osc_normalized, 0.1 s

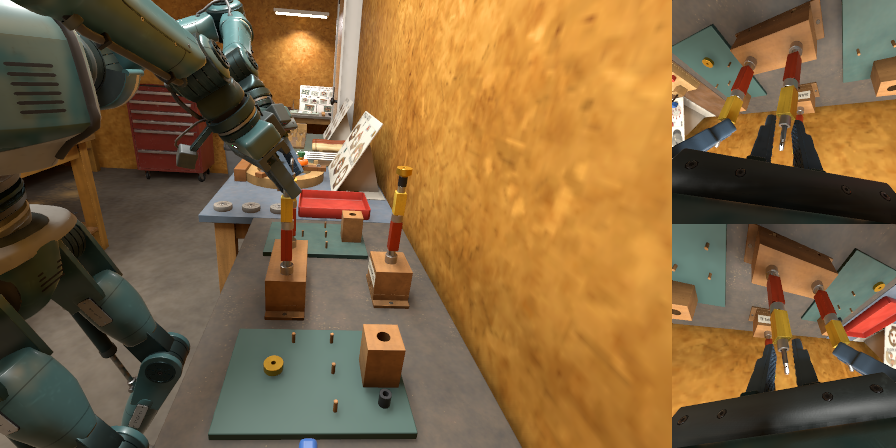R 472 -58 1032, 51 33 -80, -54 84 0, 22. L 472 42 1032, 51 -34 -79, 55 83 0, 22. Base. Camera 507 -587 1203, 8 91 -40, 100 -6 7

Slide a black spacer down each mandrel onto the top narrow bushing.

[-0.045, -0.029, 0.024, 0.000, 0.000, 0.007, 0.55, -0.041, 0.027, 0.024, 0.000, 0.000, 0.000, 0.55, 0.000, 0.000, 0.000]
